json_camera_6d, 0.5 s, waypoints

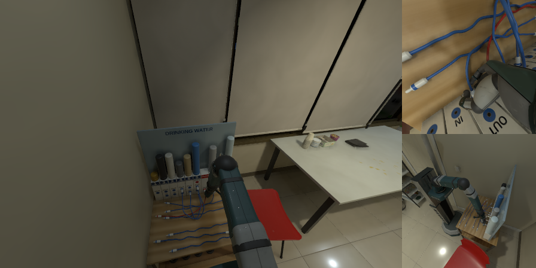R 100 453 1046, 49 25 84, -74 63 24, 9, tips 18 30 106, 18 64 108, 7 43 74. Camera 1775, 0 -84 -54
{"arm": {"position": [0.100, 0.453, 1.046], "rotation": [0.471, 0.733, -0.491, -0.736, 0.633, 0.239], "gripper": 0.009, "thumb": [0.018, 0.030, 0.106], "index": [0.018, 0.064, 0.108], "middle": [0.007, 0.043, 0.074]}}

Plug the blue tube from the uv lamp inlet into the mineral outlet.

{"arm": {"position": [0.077, 0.411, 0.996], "rotation": [0.289, 0.810, -0.510, -0.807, 0.493, 0.326], "gripper": 0.009, "thumb": [0.018, 0.030, 0.106], "index": [0.018, 0.064, 0.108], "middle": [0.007, 0.043, 0.074]}}
